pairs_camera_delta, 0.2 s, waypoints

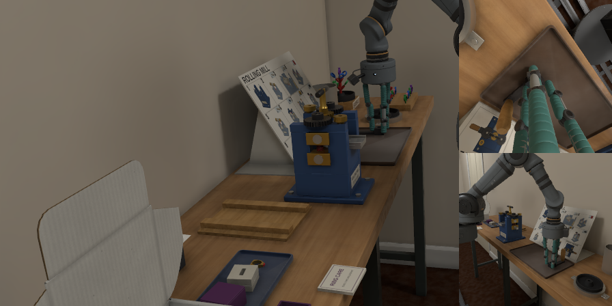R 454 -81 1800, 12 95 29, 91 1 -42, 34. Base. Camera 511, -12 -95 -28

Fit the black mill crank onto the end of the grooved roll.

position x=+0 y=+0 z=+0 grip=-34
